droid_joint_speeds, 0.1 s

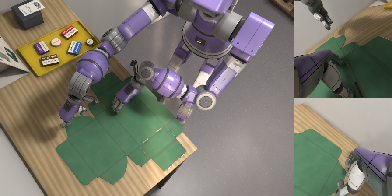R joints 85 22 -32 60 30 -86 28, 663 -244 89, -25 7 -97, 93 -25 -26, 31, tips 16 15 107, 16 79 107, 6 43 74, -10 40 66. L joints 65 -1 -69 96 3 -88 57, 445 -153 16, 1 -1 -100, -97 26 -1, 83, tips 14 2 124, 21 -94 126, 4 -97 125, -12 -96 122. Torso joints 405. Base. Camera 998 166 1201, -47 -17 -87, -54 83 13

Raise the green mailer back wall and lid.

[-0.06, -0.03, 0.00, -0.15, -0.05, 0.29, -0.04, 0.68, 0.000, 0.000, 0.000, 0.000, 0.000, 0.000, 0.000, 0.000, 0.000, 0.000, 0.000, 0.000, 0.00, 0.00, 0.00, -0.01, 0.00, 0.00, 0.00, 0.29, -0.002, 0.021, -0.003, 0.000, 0.000, 0.000, 0.000, 0.000, 0.000, 0.000, 0.000, 0.000, 0.000, 0.000, 0.000, 0.00]
